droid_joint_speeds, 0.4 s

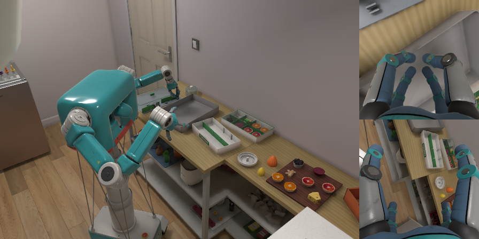R joints 59 44 -22 106 105 -85 67, 425 -95 410, -4 77 -64, 100 3 -4, 126, tips 0 -73 123, 72 0 123, 0 72 123, -72 0 123. L joints -27 42 47 104 -133 90 46, 184 704 117, 22 22 -95, 21 94 27, 20, tips 0 16 123, 17 0 123, 0 -17 123, -16 0 123. Torso joints 525. Base. Camera 804 -1185 1172, -25 80 -54, 96 28 -3

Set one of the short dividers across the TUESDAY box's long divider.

[0.00, 0.00, 0.00, 0.00, 0.00, 0.00, 0.00, 0.00, 0.000, 0.000, 0.000, 0.000, 0.000, 0.000, 0.000, 0.000, 0.000, 0.000, 0.000, 0.000, -0.09, 0.12, 0.27, -0.53, 0.15, 0.03, -0.06, 0.84, 0.000, 0.000, 0.000, 0.000, 0.000, 0.000, 0.000, 0.000, 0.000, 0.000, 0.000, 0.000, 0.000, 0.000, 0.000, 0.000]
